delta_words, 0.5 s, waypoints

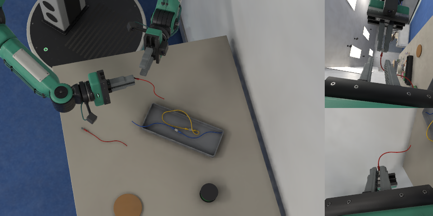R -39 1495 687, 96 0 29, 7 97 -24, 7. L 1 1496 730, -31 -20 -93, 7 97 -24, 25. Camera 1703, 4 93 37, 100 -4 0

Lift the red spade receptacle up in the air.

R right 3 down 1 away 3 tipaway 0 close 6 L right 0
